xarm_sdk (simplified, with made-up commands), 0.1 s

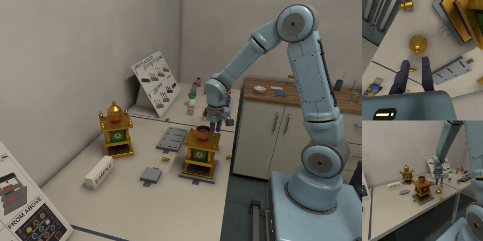R 429 -144 95, -1 0 -100, 55 84 0, 27. Base. Camera 347 724 590, 22 -86 -46, -96 -26 3
arm.set_servo_cartesian([428.6, -143.6, 95.5, -179.8, -0.3, 146.9])
arm.set_gripper_position(316)
base.move(0.0, 0.0, 0.0)

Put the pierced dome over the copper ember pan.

arm.set_servo_cartesian([427.7, -148.7, 80.8, -179.7, -0.2, 149.0])
arm.set_gripper_position(281)
base.move(0.0, 0.2, 0.0)
